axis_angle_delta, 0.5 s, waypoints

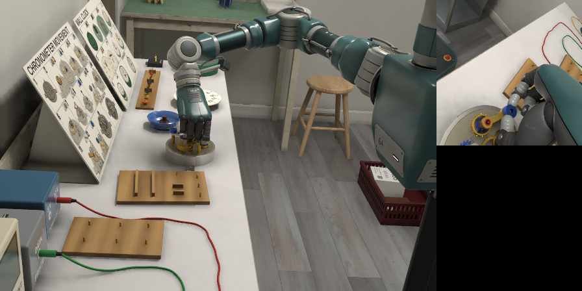R 447 -276 57, -1 -1 -100, -20 98 0, 4, tips 17 32 106, 18 59 108, 7 44 64, -9 41 58, -21 41 52. Camera 600 920 623, -15 -89 -43, -99 13 8

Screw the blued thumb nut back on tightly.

position: 0.0 -0.2 0.0; rotation: -0.01 -0.02 -1.00 49.3; gripper: 0.0; thumb: 0.0 0.3 -0.2; index: 0.1 -0.4 -0.2; middle: 0.0 0.2 -0.2; ring: -0.1 0.1 -0.1; little: 0.0 0.0 -0.1
